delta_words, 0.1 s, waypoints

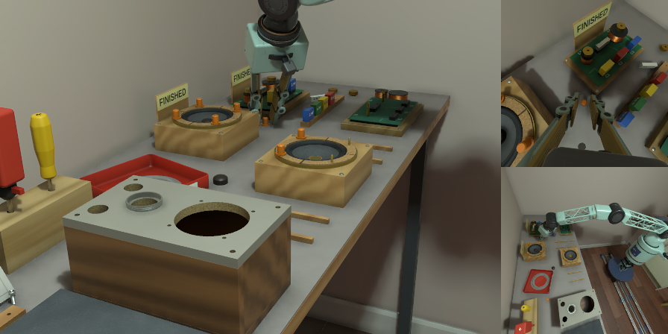R 27 438 1418, -11 88 46, 97 0 23, 29. Camera 1316, -1 38 93, 100 2 0

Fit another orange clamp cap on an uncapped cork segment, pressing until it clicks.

R right 0 tipaway 0 close 20
